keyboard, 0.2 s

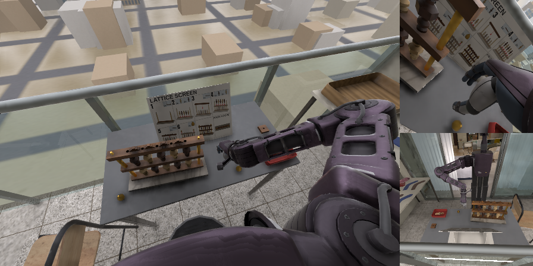R 98 560 278, 2 100 -4, -29 4 95, 42, tips 12 12 104, 20 66 105, 5 67 105, -8 33 55, -18 33 50. Base. Head -15 54. Camera 722, 0 81 58, 100 0 0

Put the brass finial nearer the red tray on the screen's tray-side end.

> d26 f24 w2 k1 e1
